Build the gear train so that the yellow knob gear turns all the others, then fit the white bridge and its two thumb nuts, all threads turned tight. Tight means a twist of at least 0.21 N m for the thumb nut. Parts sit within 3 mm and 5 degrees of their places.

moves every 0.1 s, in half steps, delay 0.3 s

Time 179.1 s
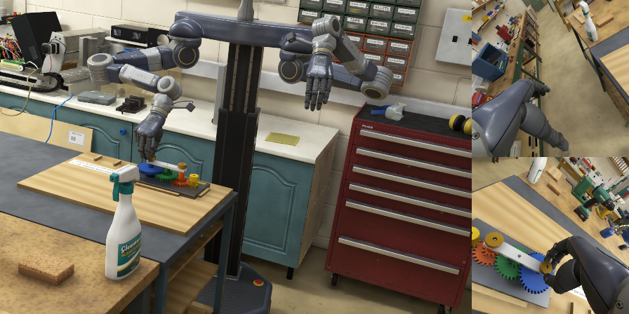C520 R452659666499600499452499412015t511532623i525564625m506558623r490543556l478542551e398606728 L571593642500600500516500599096t515512623i521394624m504394625r487393622l472396602e635584698

hold
hold
hold
Rt510519494i498488497m499494498
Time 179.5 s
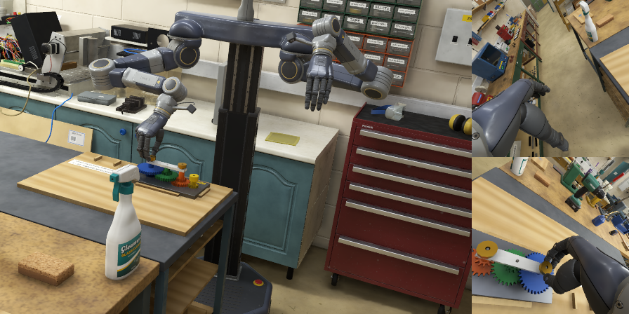C520 R452659666499600499441499419016t511531623i524564625m506559624r490543556l478542551e400608726 L571593642500600500516500599096t515512623i521394624m504394625r487393622l472396602e635584698

Rt501502500i500499500m500499500
Rt500499500i500501500m500501500
R509498500t501498500i500503500m501502500
R507488501502496499500t502498500i500504500m500503500
R507476501502492499500t502493500i500507500m500507500r500499502l500499501e494480496
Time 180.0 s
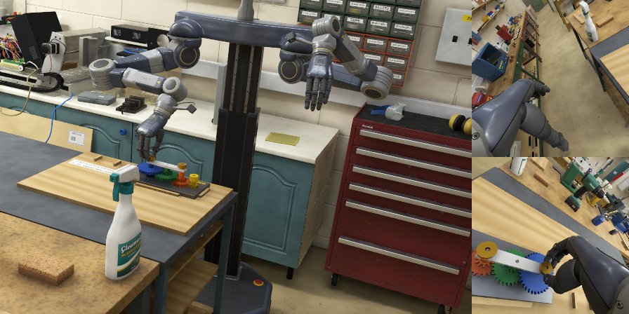C520 R452658666500600499441499419018t510529624i524565625m506560624r490543556l478542551e400608725 L571593642500600500516500599096t515512623i521394624m504394625r487393622l472396602e635584698

R505460506500488500500t503490500i500508500m500512500r500498504l500498504e488472503
R502444513500484500500t503493500i499504500r500497505l501497504e487468510
R501436520500484500500i499502500m500505500r500499506l501499505e486462513
R502432523500484500500
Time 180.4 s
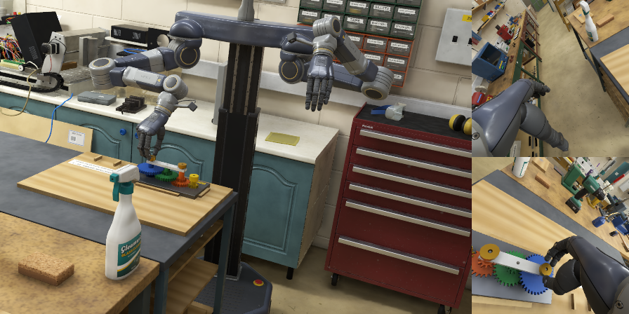C520 R454655665500600500444500417030t511524624i524571625m506567625r490543557l478541551e399605725 L572593642500600500516500599096t515512623i521394624m504394625r487393622l472396602e635584698

R503432525502484499500r500501503l500500503
R504438522502486499500t501501500r500500502
R501454517500490500500l500500502
R502472513500494500500r500499501
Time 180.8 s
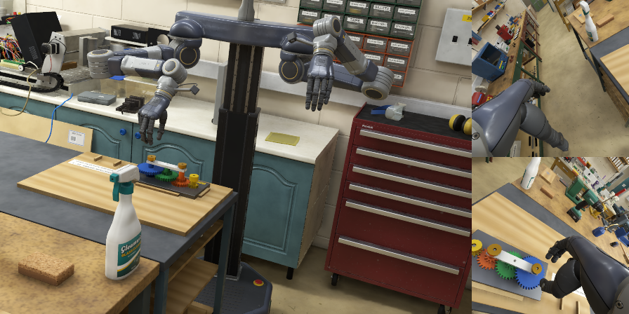C520 R454640669500600500455499411041t514519624i523574625m506575625r490541563l479539557e396597729 L572593642500600500516500599096t515512623i521394624m504394625r487393622l472396602e635584698

R501486506r500499501
hold
hold
hold
